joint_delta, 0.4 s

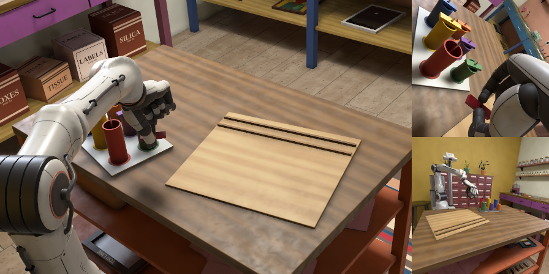R joints -27 -16 120 -16 40 -22, 504 211 122, 18 -14 -97, 79 61 6, 3, tips 24 49 154, 26 82 156, 9 64 89, -15 61 79, -31 60 72. Torso joints 351. Base. Camera -312 -599 902, 64 51 -57, 57 -82 -10

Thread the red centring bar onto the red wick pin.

R476547422656546252497t501508496i501492496m500500500r500500500l501500500 B500500500
